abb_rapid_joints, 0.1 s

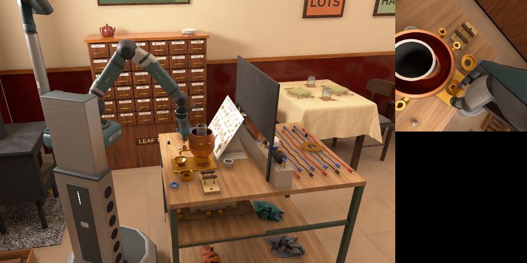R joints 64 29 113 38 86, 288 -395 194, 52 30 -80, -69 -40 -60, 13, tips 16 28 124, 15 67 125, 6 45 64. Torso joints 703. Base. Camera -1167 -1005 974, 85 31 -43, 34 -94 -1
MoveAbsJ [64.3,28.7,113.4,38.1,85.8], vmax, fine, tool0;
g_MoveTo 13.1;
Set_thumb [15.7,27.7,124.1];
Set_index [14.9,67.1,125.1];
Set_middle [6.4,44.6,64.0];
Set_torso [702.8];
Set_base [0.0,0.0,0.0];

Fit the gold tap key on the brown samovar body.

MoveAbsJ [64.3,29.3,113.5,37.4,85.8], vmax, fine, tool0;
g_MoveTo 0.0;
Set_thumb [16.3,33.3,122.9];
Set_index [15.7,60.4,123.5];
Set_middle [6.4,44.7,63.9];
